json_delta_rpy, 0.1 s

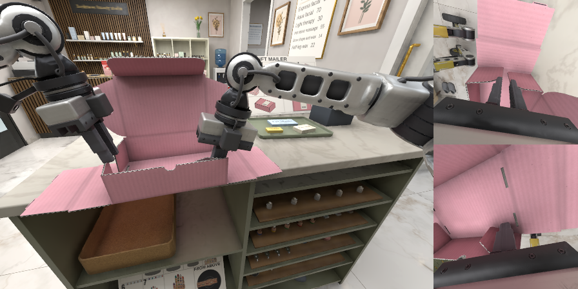R 428 -72 901, 0 27 -96, -1 -96 -27, 0. L 465 141 951, 5 -19 -98, 100 -1 5, 17. Base. Head -12 27. Camera 129 -19 1121, 87 -18 -45, -20 -98 0

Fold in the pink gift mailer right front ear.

{"right": {"position": {"x": -8.4, "y": 5.7, "z": 0.0}, "rotation": {"roll": 1.2, "pitch": 0.0, "yaw": 0.0}}, "left": {"grip": 0.18}}
